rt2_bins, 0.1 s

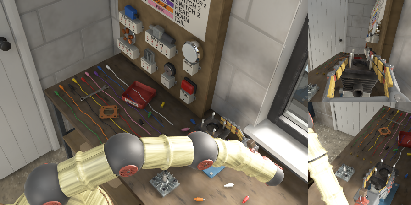R 598 -384 215, 52 86 1, 85 -51 15, 84. Base. Camera -320 -410 1306, 65 21 -73, 32 -95 2

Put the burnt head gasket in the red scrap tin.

0 128 128 128 128 128 128 108 128 128 128
